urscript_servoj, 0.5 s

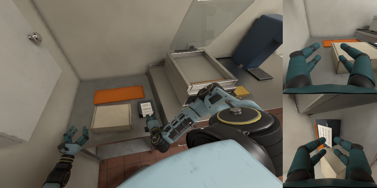R joints 44 53 -116 120 -23 -92 -52, 359 -255 108, 77 -31 -56, -52 21 -83, 19, tips 18 -18 131, 19 18 131, -19 18 131, -19 -18 131. L joints -2 36 -38 86 24 24 97, 502 143 142, 84 -54 -5, -54 -84 3, 50, tips 18 33 131, 19 -33 131, -19 -33 131, -19 33 131. Torso joints 857. Base. Head -31 50. Camera 117 -41 752, 54 -33 -77, -52 -85 0
servoj([0.7717, 0.9245, -2.0213, 2.0974, -0.3983, -1.5982, -0.9067]) # right
rq_move(212) # right
set_thumb([0.018, -0.018, 0.131]) # right
set_index([0.019, 0.018, 0.131]) # right
set_middle([-0.019, 0.018, 0.131]) # right
set_ring([-0.019, -0.018, 0.131]) # right
servoj([-0.0332, 0.6298, -0.6663, 1.4948, 0.4167, 0.4170, 1.6924]) # left
rq_move(141) # left
set_thumb([0.018, 0.033, 0.131]) # left
set_index([0.019, -0.033, 0.131]) # left
set_middle([-0.019, -0.033, 0.131]) # left
set_ring([-0.019, 0.033, 0.131]) # left
set_torso([0.857])
set_base([0.000, 0.000, 0.0000])
set_head([-0.5494, 0.8807])

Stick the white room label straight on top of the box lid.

servoj([0.7670, 0.9260, -2.0254, 2.0899, -0.4091, -1.5984, -0.9006]) # right
rq_move(211) # right
set_head([-0.5475, 0.8805])
